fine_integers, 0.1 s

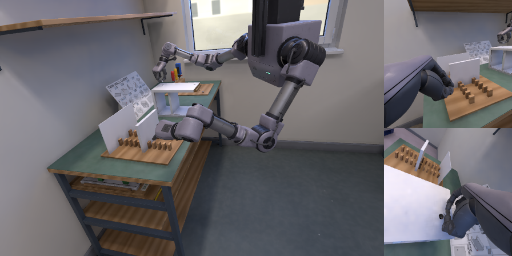R 516 -590 1024, 3 0 -100, 82 57 3, 3, tips 16 33 108, 22 57 109, 5 45 64, -12 42 58, -28 39 52. L 583 98 977, -2 -66 -75, -76 50 -42, 0, tips 14 -39 123, 20 -48 125, 5 -50 124, -11 -51 122, -37 -88 109. Base. Camera 635 908 1417, -17 -87 -47, -96 25 -11
51557,-58993,102426,14392,27647,244,305,1557,3287,10798,2177,5699,10929,500,4483,6402,-1164,4186,5778,-2756,3939,5208,58346,9803,97739,11061,-24360,9039,0,1367,-3850,12330,2049,-4822,12484,500,-4975,12447,-1108,-5065,12158,-3666,-8802,10941,0,0,0

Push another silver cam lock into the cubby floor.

51458,-59007,101926,14391,27647,245,0,1663,3693,10625,2181,5347,10753,500,4435,6435,-1141,4111,5817,-2723,3901,5245,58326,9792,97765,11062,-24359,9033,0,1464,-4209,12243,2047,-5095,12475,500,-4872,12456,-1152,-5055,12160,-3700,-8828,10932,-2,-3,-4
